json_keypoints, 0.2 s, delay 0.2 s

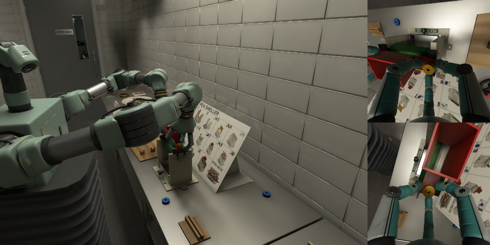R 541 58 196, -9 32 -94, 99 11 -6, 31, tips 0 -24 147, 20 12 146, -21 12 146. L 500 209 195, 9 -32 -94, -70 65 -29, 32, tips 0 24 147, 21 -12 147, -21 -12 146. Base. Camera 428 -771 618, 14 92 -37, 99 -16 -2
{"right": {"points": [552.1, 19.5, 309.4, 515.6, 55.0, 197.7, 566.5, 60.6, 194.7], "thumb": [0.0, -23.6, 146.6], "index": [20.4, 11.8, 146.1], "middle": [-20.7, 11.8, 146.3]}, "left": {"points": [489.3, 247.7, 308.3, 481.6, 226.2, 187.6, 518.0, 192.3, 202.6], "thumb": [0.0, 23.9, 146.8], "index": [20.9, -12.1, 146.6], "middle": [-20.9, -11.6, 146.1]}, "base": [0.0, 0.0, 0.000]}

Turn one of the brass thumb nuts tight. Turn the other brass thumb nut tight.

{"right": {"points": [551.9, 19.7, 309.1, 519.1, 55.5, 197.1, 562.7, 60.8, 194.7], "thumb": [0.0, -19.1, 146.6], "index": [17.4, 9.8, 146.1], "middle": [-17.1, 9.8, 146.3]}, "left": {"points": [489.0, 248.3, 307.6, 484.2, 223.6, 188.3, 515.5, 195.1, 201.1], "thumb": [0.0, 18.9, 146.8], "index": [16.9, -10.1, 146.6], "middle": [-17.9, -10.6, 147.1]}, "base": [0.1, 0.0, 0.000]}
